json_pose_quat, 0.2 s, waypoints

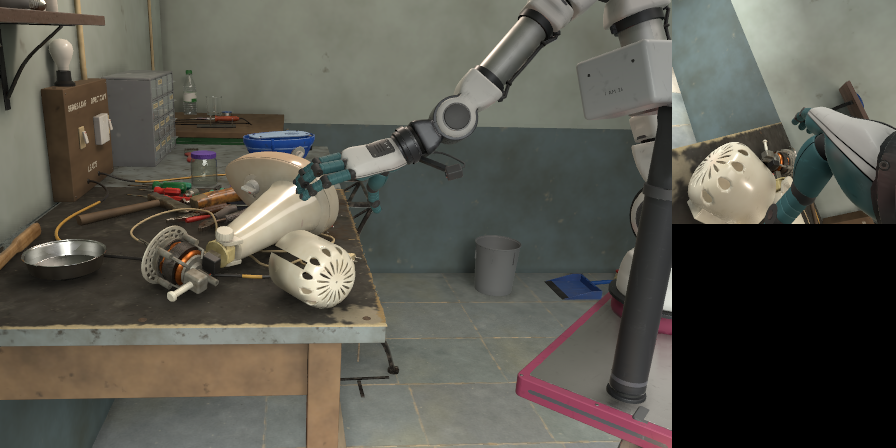R 717 242 179, 53 13 -84, 23 93 29, 96, tips 15 -34 109, 21 127 109, 4 127 111, -13 128 107. Camera 87 989 457, 62 -73 -30, -76 -65 3
{"arm": {"position": [0.717, 0.242, 0.179], "rotation": [0.263, 0.152, 0.946, 0.113], "gripper": 0.096, "thumb": [0.015, -0.034, 0.109], "index": [0.021, 0.127, 0.109], "middle": [0.004, 0.127, 0.111], "ring": [-0.013, 0.128, 0.107]}}

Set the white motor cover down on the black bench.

{"arm": {"position": [0.717, 0.244, 0.194], "rotation": [0.260, 0.146, 0.950, 0.089], "thumb": [0.015, -0.033, 0.110]}}
